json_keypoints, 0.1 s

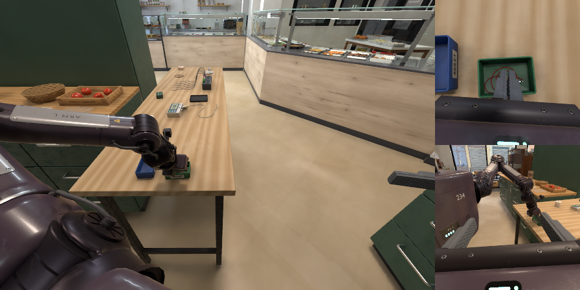R 352 -73 312, -38 92 -7, 92 38 11, 110. L 396 462 33, 46 32 -83, 56 -83 0, 2. Camera 122 54 501, 63 49 -61, 61 -79 0
{"right": {"points": [397.1, -184.3, 320.4, 292.3, -98.2, 305.2, 411.7, -48.7, 318.9]}, "left": {"points": [341.0, 423.8, 133.0, 401.9, 452.6, 33.1, 389.5, 470.8, 33.2]}}

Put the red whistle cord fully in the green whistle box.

{"right": {"points": [397.0, -184.3, 320.4, 292.2, -98.1, 305.2, 411.6, -48.6, 319.0]}, "left": {"points": [340.9, 423.6, 133.0, 405.0, 447.9, 33.1, 386.3, 475.2, 33.2]}}
